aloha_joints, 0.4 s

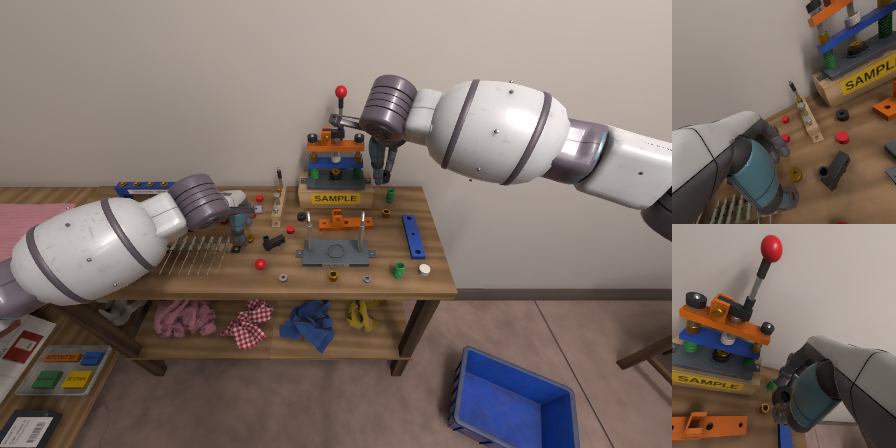R joints 106 37 -83 102 -137 89 -95, 817 -119 188, 3 -2 -100, 93 -37 4, 28, tips 21 34 153, 34 79 154, 9 85 154. L joints 73 53 -60 112 29 -74 66, 737 249 55, 5 0 -100, -98 -17 -5, 50, tips 22 -23 153, 34 -93 154, 9 -93 154. Torso joints 443. Base. Head 0 46. Camera 214 0 620, 69 0 -72, 0 -100 0
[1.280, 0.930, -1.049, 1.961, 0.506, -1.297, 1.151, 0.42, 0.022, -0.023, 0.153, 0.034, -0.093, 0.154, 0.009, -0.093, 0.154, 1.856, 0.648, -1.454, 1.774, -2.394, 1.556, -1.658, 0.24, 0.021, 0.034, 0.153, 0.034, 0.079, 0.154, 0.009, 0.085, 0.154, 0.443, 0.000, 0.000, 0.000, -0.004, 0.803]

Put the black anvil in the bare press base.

[1.281, 0.929, -1.050, 1.962, 0.506, -1.297, 1.151, 0.42, 0.021, -0.022, 0.153, 0.034, -0.093, 0.155, 0.009, -0.093, 0.154, 1.827, 0.658, -1.484, 1.900, -2.388, 1.336, -1.892, 0.11, 0.022, 0.049, 0.149, 0.033, 0.072, 0.152, 0.009, 0.078, 0.152, 0.443, 0.000, 0.000, 0.000, -0.003, 0.803]
